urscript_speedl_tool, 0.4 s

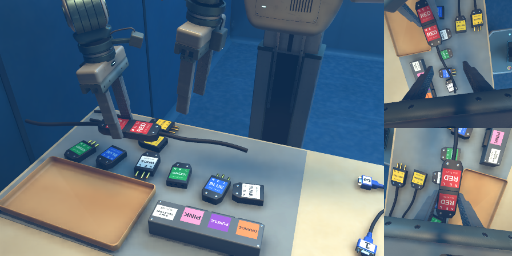R -159 449 653, 15 99 -2, -24 1 -97, 50. L -1 366 635, -13 99 4, 40 2 92, 76. Base. Camera 588, 0 57 82, 100 0 0

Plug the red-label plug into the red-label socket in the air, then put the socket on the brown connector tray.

speedl(in_tool([-0.096, 0.169, 0.028, 0.09, 0.00, -0.63]), a=5) # right
rq_move(176) # right
speedl(in_tool([-0.004, -0.002, -0.005, 0.00, 0.00, 0.00]), a=5) # left
rq_move(103) # left
set_base([0.000, 0.000, 0.000])
